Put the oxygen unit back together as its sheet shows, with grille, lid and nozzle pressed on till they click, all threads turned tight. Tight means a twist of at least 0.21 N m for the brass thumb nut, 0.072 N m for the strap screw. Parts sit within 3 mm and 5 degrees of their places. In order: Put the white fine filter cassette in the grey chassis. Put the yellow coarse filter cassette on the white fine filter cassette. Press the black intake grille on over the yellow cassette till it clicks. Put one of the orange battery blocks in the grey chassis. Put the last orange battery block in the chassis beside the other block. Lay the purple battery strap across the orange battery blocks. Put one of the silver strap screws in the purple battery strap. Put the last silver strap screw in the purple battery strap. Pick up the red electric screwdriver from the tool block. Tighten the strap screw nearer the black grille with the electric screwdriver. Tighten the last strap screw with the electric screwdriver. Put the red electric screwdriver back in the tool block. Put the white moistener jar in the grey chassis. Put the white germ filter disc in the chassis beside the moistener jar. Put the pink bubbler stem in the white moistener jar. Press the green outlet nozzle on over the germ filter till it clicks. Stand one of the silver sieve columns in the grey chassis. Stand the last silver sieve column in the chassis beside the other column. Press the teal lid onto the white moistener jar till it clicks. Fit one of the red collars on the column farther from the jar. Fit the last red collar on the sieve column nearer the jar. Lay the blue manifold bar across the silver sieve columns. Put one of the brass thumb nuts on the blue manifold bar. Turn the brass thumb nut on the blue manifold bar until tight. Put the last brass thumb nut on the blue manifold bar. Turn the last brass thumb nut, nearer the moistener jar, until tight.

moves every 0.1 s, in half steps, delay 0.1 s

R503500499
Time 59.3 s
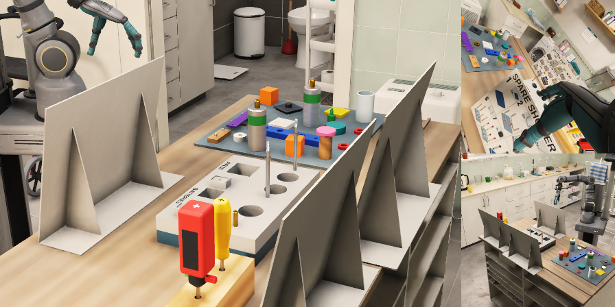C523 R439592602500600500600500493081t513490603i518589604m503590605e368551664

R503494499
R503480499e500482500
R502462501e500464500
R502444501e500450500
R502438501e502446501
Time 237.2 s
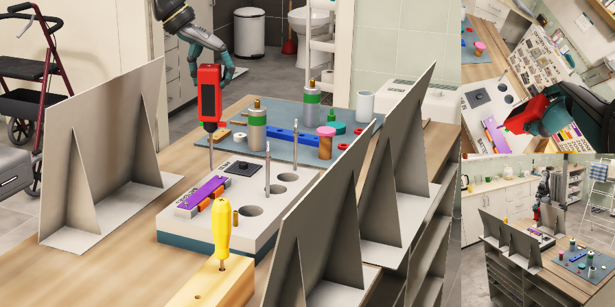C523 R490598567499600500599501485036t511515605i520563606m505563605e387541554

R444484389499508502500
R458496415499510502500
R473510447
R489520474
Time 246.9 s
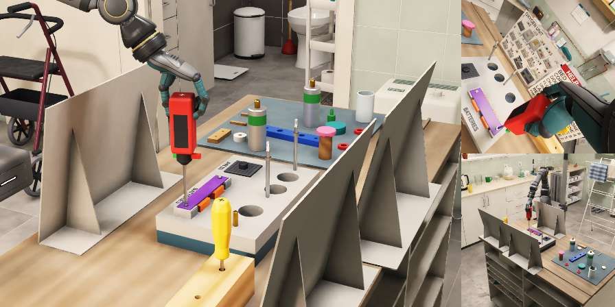C523 R480605546499600500598501481036t510515604i520562605m505563605e378536548

hold
hold
hold
hold
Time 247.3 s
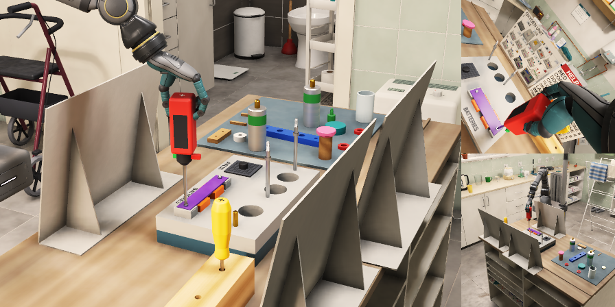C523 R480605546499600500598501481036t511514604i520562605m505563605e378536548

hold
hold
R501506498
hold
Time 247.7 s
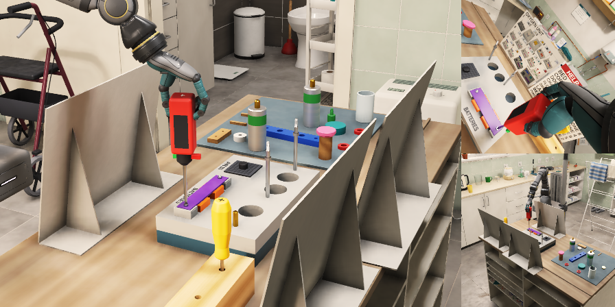C523 R480605546499600500598501482036t510515604i520562605m505564605e378536548

hold
hold
hold
hold
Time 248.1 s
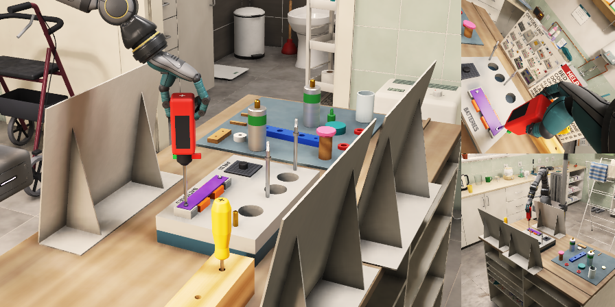C523 R480605546499600500598501482035t506515604i521561605m506564605e379536548

Rt513534489m499482494
hold
Rt517534489i497486496m498481494
hold
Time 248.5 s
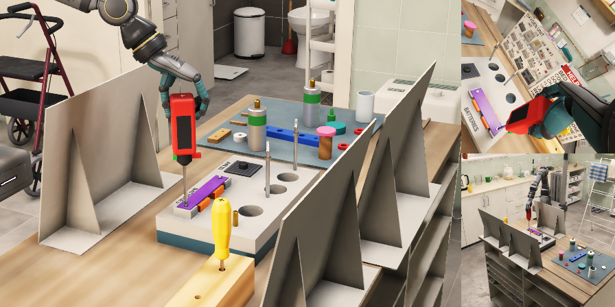C523 R480605546499600500598501483034t502515603i521560605m507565605e379536548

Rt519534489
Rt520534488
R500504496
R500498496t522535488
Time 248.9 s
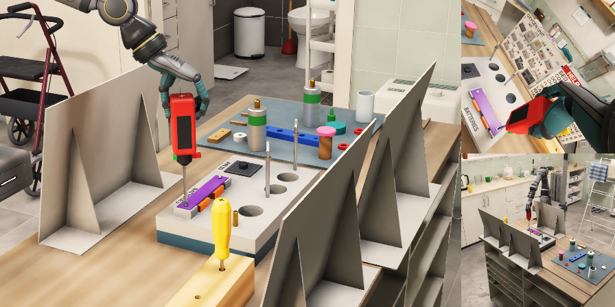C523 R480605546499600500599501483035t502515603i521560605m507565605e378536548

R500492496
R499484497t523535488
R499478497
R498476499
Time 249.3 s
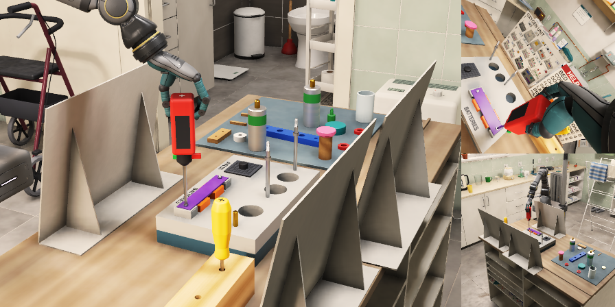C523 R480605546498600500598502483036t510514604i520561605m506564605e378536548

hold
Rt500534488m499484494
hold
hold
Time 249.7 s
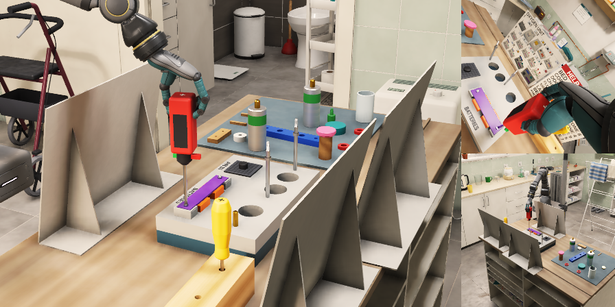C523 R480604546498600500598502482036t514514605i520563606m505563606e378536548

hold
hold
hold
R499502497
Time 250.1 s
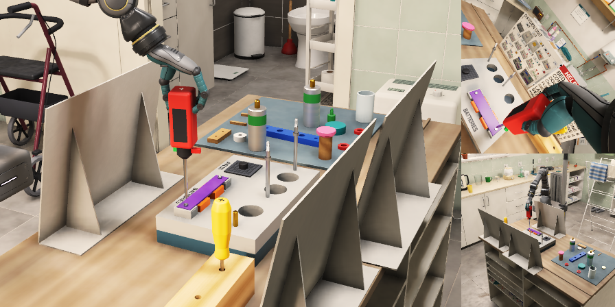C523 R480602546499600500598501481036t514514605i519563606m505563605e378536548

R499502497
hold
R499500497
hold
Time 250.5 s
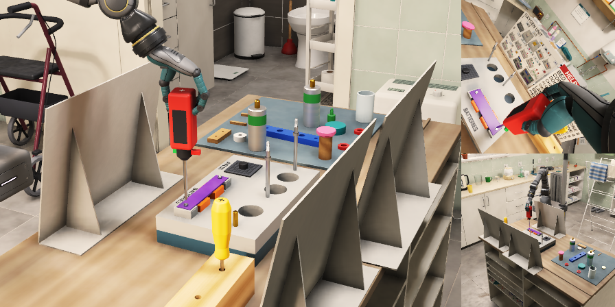C523 R480603546499600500598501481036t514514605i519563606m505563605e378536548

hold
R499494497
R498476493
R496456481502504501500
R492452448502510501500
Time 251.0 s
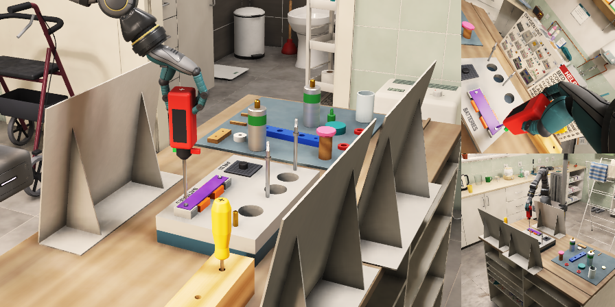C523 R480601546499600500598501481036t514514605i519563606m505563605e378536548

R490462410500516500500
R490476381500520500500
R493486367501520498500
R500492361501520498500
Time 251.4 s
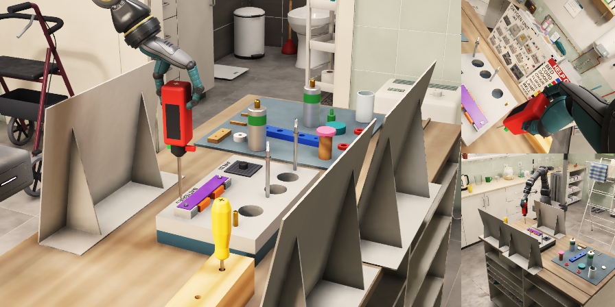C523 R478596532498600501596502473036t514514605i519563606m505563605e376535545

R507496359500518500500
R513500359500518500500
R517502361500516500500
R523504361500514500500
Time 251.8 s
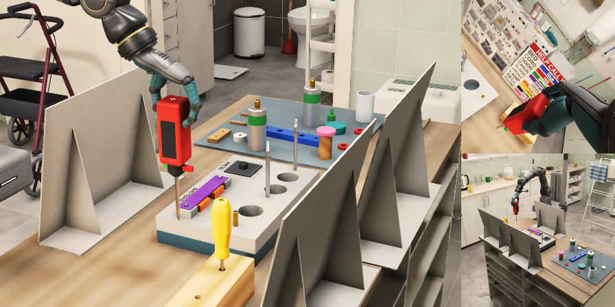C523 R480596509499600501593502463036t514514605i519563606m505563605e380537541

R527504363498512499500
R535510365498510499500
R536514372499510497500
R535524391
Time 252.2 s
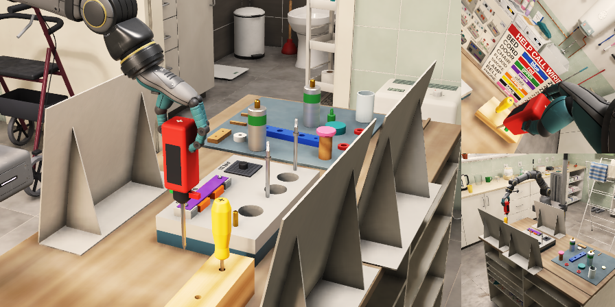C523 R485597487498600501590502457036t514514605i519563606m505563605e389544532

R530532415
R521536446501502498500
R511532472
R502524488
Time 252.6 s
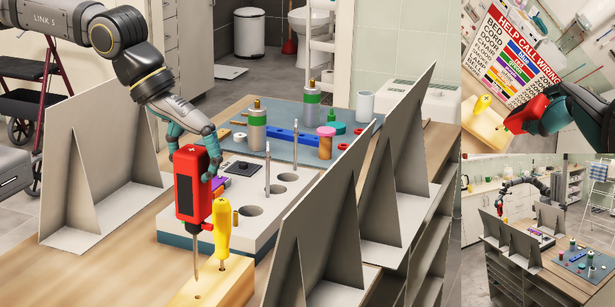C523 R490602474499600501589501455036t514514605i519563606m505563605e397555523

R501516498
hold
hold
hold
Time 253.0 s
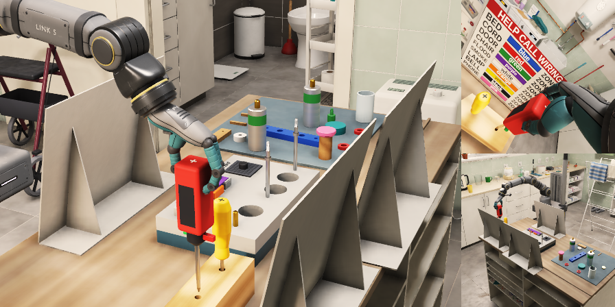C523 R490605473499600501589501454036t514514605i519563606m505563605e398556522

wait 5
R498496499
R497494501
R497492501
hold
hold
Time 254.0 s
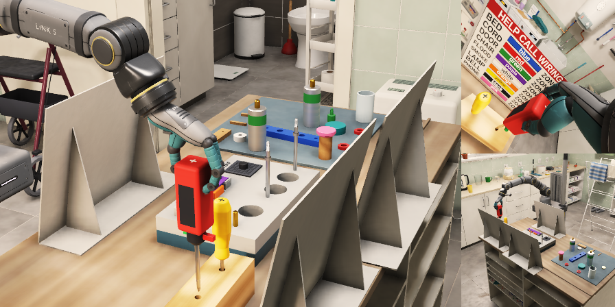C523 R490605474500600501589501454036t514514605i519563606m505563605e398556522

hold
R498500499500498500500
R498502499497496501500
R498502499497494501500
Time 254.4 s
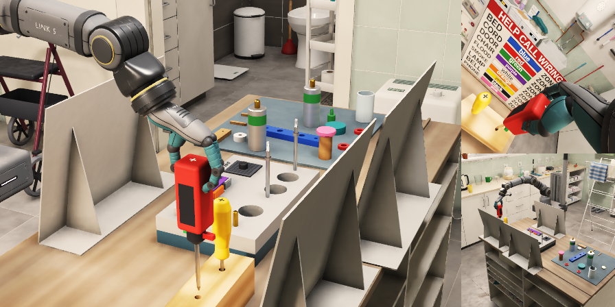C523 R490605474499600501589501455036t514514605i519563606m505563605e398556522

R498502499497492501500
R498502499498492499500
R498504499498492499500
R498506499
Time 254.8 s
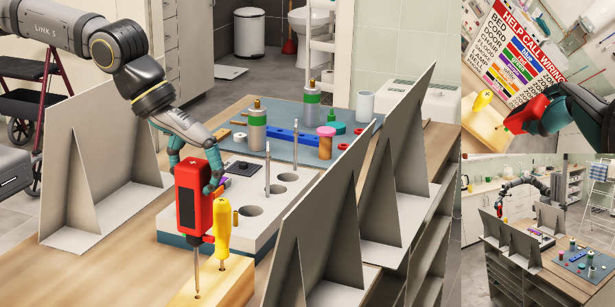C523 R490606474499600500591501459036t514514605i519563606m505563605e398556522

R498510499500494500500
R498518499
R498526499
R498544499
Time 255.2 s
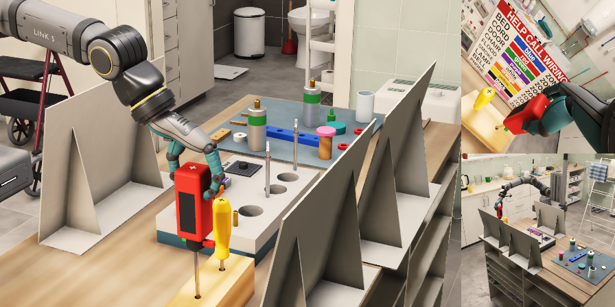C523 R490609474499600499592501461036t514514605i519563606m505563605e397556521

R498560499
R498570499
R498566499
R498546499
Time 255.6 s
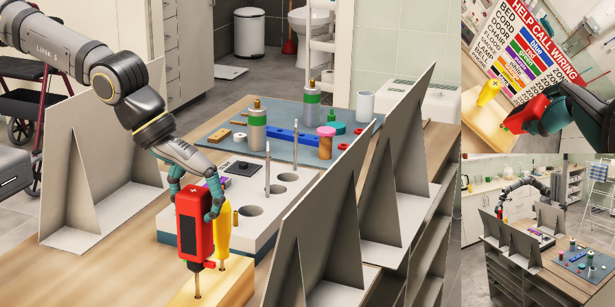C523 R490618474499600499592501462036t514514605i519563606m505563605e398557521

hold
hold
hold
hold
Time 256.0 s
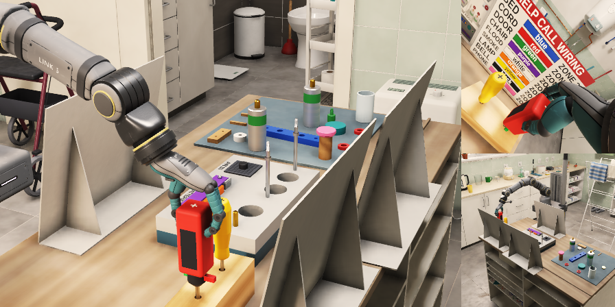C523 R490623474499600499592501461036t514514605i519563606m505563605e399559520

Rt501534488
R500498500t500518496i500491498m500492497
Rt501500500i500499500m500499500
Rt501499500i500501500m500501500
R498498499t500499500i500502500m500501500
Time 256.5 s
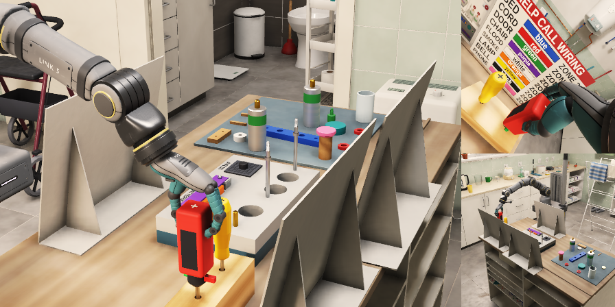C523 R490623474499600499592501461038t514513605i519563606m505563605e399559520

Rt500499500i500502500m500502500
Rt500498500i500503500m500503500
Rt499493500i500507500m500508500
Ri500507500
Rt499497500i500504500m501504500
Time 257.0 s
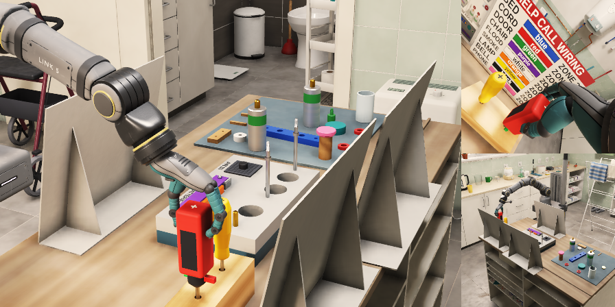C523 R490623474499600499592501461046t514509605i519568606m505568606e399559520

hold
R500490500
R500470500t499501500
R500448500t499497500i501504500m500504500
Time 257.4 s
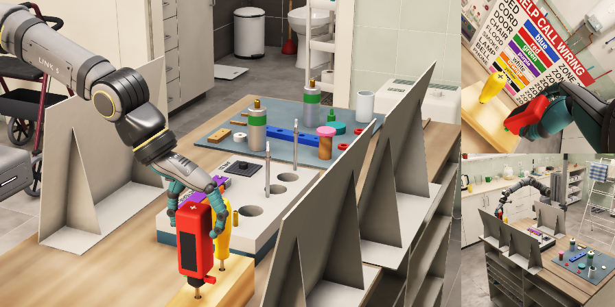C523 R489623474499600499592501461053t513506605i519572606m506572606e399559520

R498430499
R505428515500506500500
R514438542500514500500
R525466570500524500500
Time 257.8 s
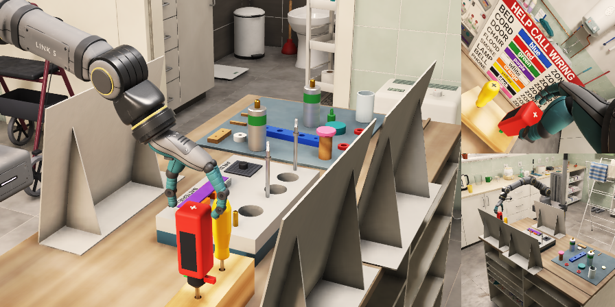C523 R490613474499600499592501461059t512504605i520575606m506575606e398557521

R530498589500530500500
R531520587500530500500
R527528575501526498500
R519524552501518498500
